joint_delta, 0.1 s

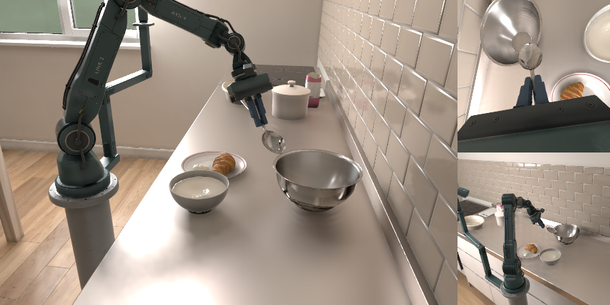R joints -34 21 100 38 43 -114, 458 151 179, 37 -29 -88, -84 -50 -20, 8. Camera 497 -808 516, -12 90 -41, 99 14 1

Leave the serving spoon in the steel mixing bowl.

R558519488469422416492
